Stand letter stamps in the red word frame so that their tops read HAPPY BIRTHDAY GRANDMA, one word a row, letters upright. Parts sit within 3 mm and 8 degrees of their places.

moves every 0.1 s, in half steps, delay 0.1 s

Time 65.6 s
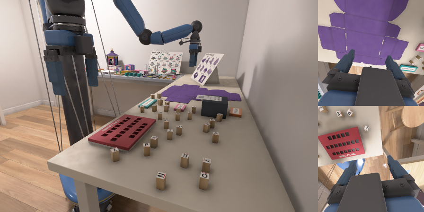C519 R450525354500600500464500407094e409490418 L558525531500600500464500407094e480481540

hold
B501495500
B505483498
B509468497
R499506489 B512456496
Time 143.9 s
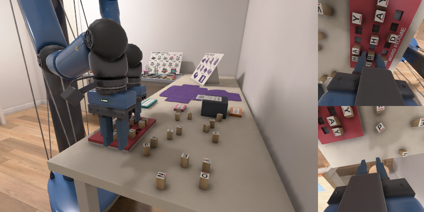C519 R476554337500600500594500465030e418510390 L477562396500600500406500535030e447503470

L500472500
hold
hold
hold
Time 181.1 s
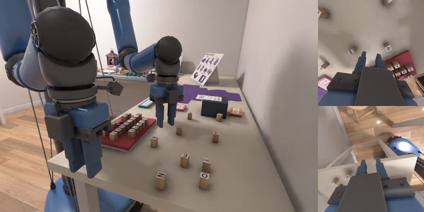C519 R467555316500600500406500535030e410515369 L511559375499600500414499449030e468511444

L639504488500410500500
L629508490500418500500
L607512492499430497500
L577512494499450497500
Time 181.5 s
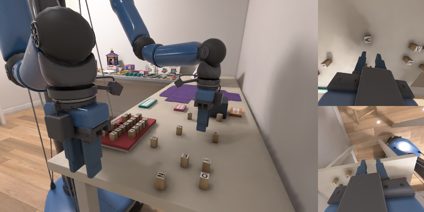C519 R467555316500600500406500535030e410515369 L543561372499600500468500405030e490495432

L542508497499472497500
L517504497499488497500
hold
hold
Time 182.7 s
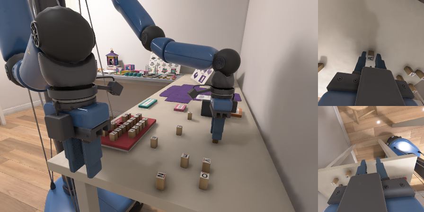C519 R467555316500600500406500535030e410515369 L549567372500600500481500402030e495490429

hold
hold
L497500501
L498500499500500500470
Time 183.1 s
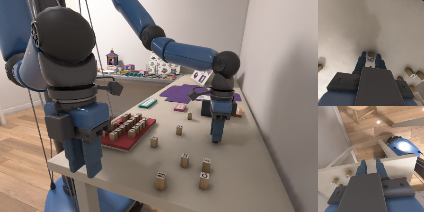C519 R467555316500600500406500535030e410515369 L549568372500600500481500402030e495489428

L500500500
hold
hold
hold
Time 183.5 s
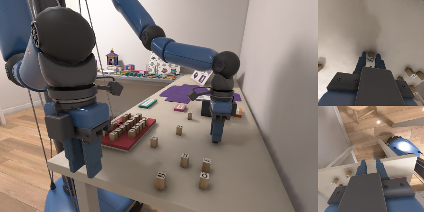C519 R467555316500600500406500535030e410515369 L549568372500600500481500402021e495489428

hold
L500494500
R504498502 L500474500
R510498503 L495454502500502500500
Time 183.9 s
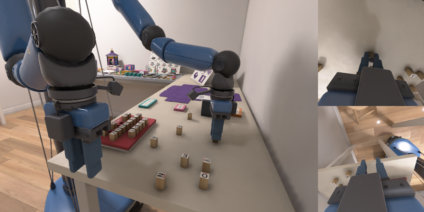C519 R467555316500600500406500535030e410515369 L549567372500600500481500402017e495489428

R524500506 L478450507502512501500
R540500509 L458454512502524501500
R556500513500498500500 L428468522500542500500
R567498514 L401482530500560500500
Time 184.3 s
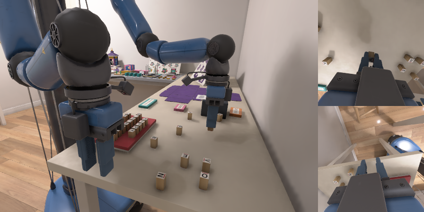C519 R474555317500600500406500535030e413514367 L542556373501600500468500405017e490496432

R571498516501498498500 L383492535502570501500
R571500516501496498500 L375498537502574501500
R571508516 L373502538501576503500
R568516517500498500500 L374502539501576503500
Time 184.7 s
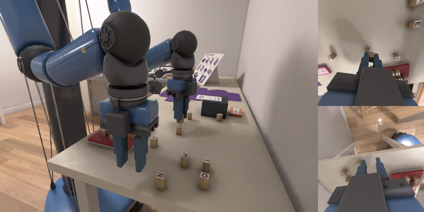C519 R490555320500600500405500532030e423510365 L516555381501600500424500435017e473509444

R558522514 L375502537502576501500
R546526510 L374502536502576501500
R530522507499498497500 L374504536502576501500
R514514503 L378504536502574501500
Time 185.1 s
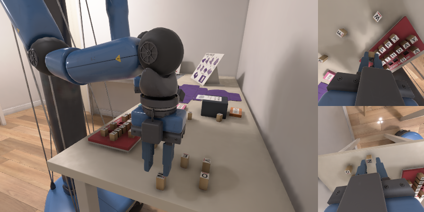C519 R503561323500600500405500531030e433505363 L486555391501600500400501494017e455518462

R504506502 L393506533501566503500
L415508526501552503500
R500500500 L444508516499534502500
L471506508500516500500
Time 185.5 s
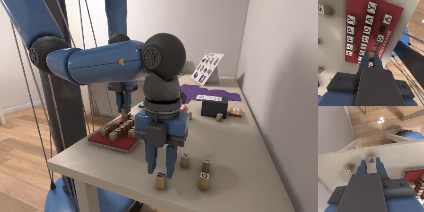C519 R503562323501600500405501531030e433505363 L467556396500600500405500533017e450519471

L490502502502506501500
hold
hold
hold
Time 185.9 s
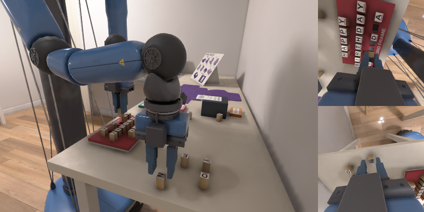C519 R503562323501600500405501531030e433505363 L466556397500600501406500535017e450519472

hold
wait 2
R499510502 L499514502
R499520502 L499530502498500499500
R499522502 L497534501
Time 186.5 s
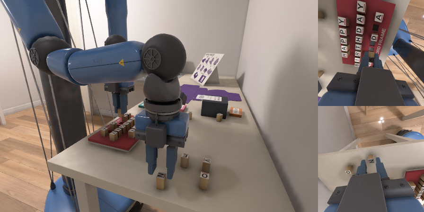C519 R503563324500600500405500531030e433505363 L466559397500600501406500535017e450519473

R500518500 L500530500
R500516500 L500526500
R500512500 L500520500
L499510502
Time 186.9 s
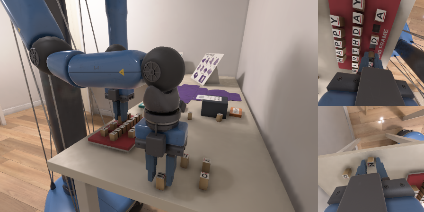C519 R503567324500600500405500531030e433505363 L466564397500600500406500535017e450519474

hold
hold
L500500500
R500500500502500501470 L500500500500500500513
hold
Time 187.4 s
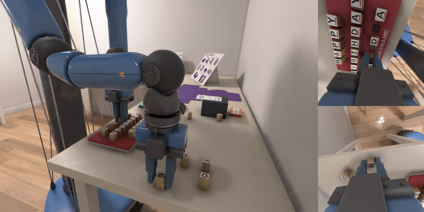C519 R503568324500600500405501531030e433505363 L466566397500600500406500535017e449519474

hold
hold
hold
hold
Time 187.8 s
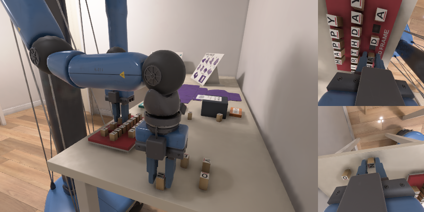C519 R503568324500600501405500531019e433505363 L466566397500600500406500535030e449519474

R500496500 L500496500
R499474502 L500480500
R498450504500496500500 L504464502500498500500
R491446513500484500500 L519466503500486500500
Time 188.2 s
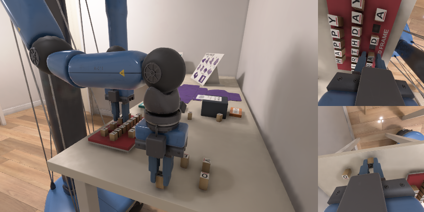C519 R503566324500600501405500531017e433505363 L466564397500600500406500535030e450519474

R485454526499468502500 L538476506500472500500
R475468544499442502500 L564488510500452500500
R465480560500420500500 L587496515500434500500
R457492570500408500500 L601500518500422500500
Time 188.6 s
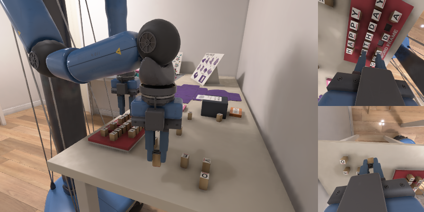C519 R500555329500600500400500506017e430508366 L474559398500600499401500514030e451519472

R455498574502402501500 L610500518500416500500
R455500576501400503500 L613500517500414500500
R455502576499398502500 L612500519501414498500
R455502576500398500500 L612498519501416498500
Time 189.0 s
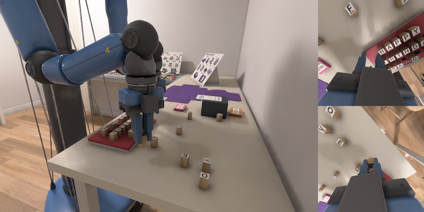C519 R489554348500600499429500430017e415515378 L501559402499600499416499446030e458518466

R455500576502400501500 L613498517501416498500
R455500576502400501500 L613500517501414498500
R455500574502400501500 L612500519501414498500
R455500574500398500500 L613498517500416500500
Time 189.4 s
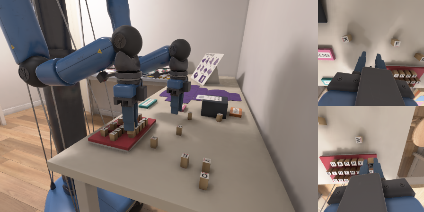C519 R479554364500600500498500400017e403518384 L525559406500600500466500406030e470515459

R455500576500398500500 L613500517500416500500
R455502576501400503500 L612502519501416498500
R456504572501404503500 L608506517501418498500
R464506562500416500500 L594510514499428497500
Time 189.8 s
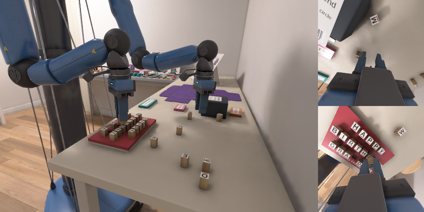C519 R469555381500600499569500427017e392519387 L550559410499600500529501404030e487508454

R470506550501432498500 L575512511499444497500
R480506530502458501500 L546512506501464498500
R490504515502480501500 L521508502501482498500
R497502505502492501500 L506504501
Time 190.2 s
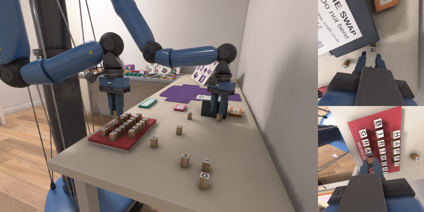C519 R463556390500600499592500462017e387519387 L564562413499600500561501421030e494503452

hold
L500500500500500500500
R500498500
hold
hold
